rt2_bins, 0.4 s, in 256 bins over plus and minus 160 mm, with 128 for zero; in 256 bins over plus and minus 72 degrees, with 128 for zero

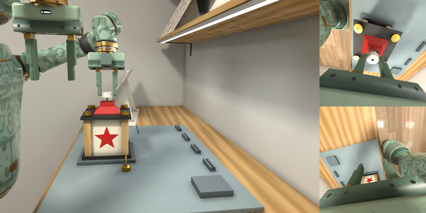R 363 -302 292, 0 0 -100, -100 0 0, 55. L 447 1 220, 0 -21 -98, 100 0 0, 35. Base. Camera 487 -805 322, 16 97 -18, 99 -16 2

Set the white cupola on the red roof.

0 128 128 128 128 128 128 128 128 128 121 128 128 128 196 128 128 128
